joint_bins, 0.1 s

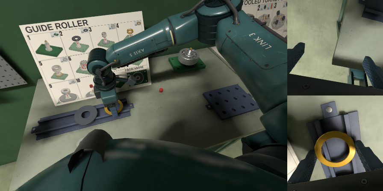R joints 95 11 -111 93 -86 70 -10, 422 4 25, -1 0 -100, -100 0 1, 73. L joints 107 91 -99 133 -85 96 -138, 299 353 146, 0 0 -100, 0 -100 0, 110. Torso joints 395. Base. Head -17 52. Camera 101 -22 466, 59 -18 -78, -29 -96 0

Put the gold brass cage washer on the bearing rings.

135 130 130 131 134 131 127 163 129 128 129 128 129 129 128 255 127 128 128 128 128 128
